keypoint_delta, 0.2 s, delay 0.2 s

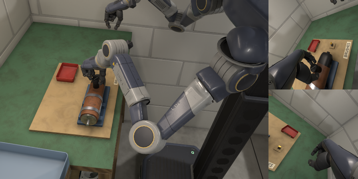R -54 629 1058, -6 100 1, -99 -6 14, 6, tips 15 32 125, 16 62 125, 6 44 75, -10 40 66, -21 39 59. L -101 698 763, 0 100 -2, 75 -1 -66, 32, tips 15 -23 124, 24 -69 125, 6 -70 126, -10 -41 59, -22 -41 53. Base. Camera 1685, 5 70 71, 100 -8 0

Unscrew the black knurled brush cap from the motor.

R500500500t500500500i500500500m500500500r500500500l500500500 L499500498462499480538499525t500500500i499499500m500500500r500501506l501501505 B500500500
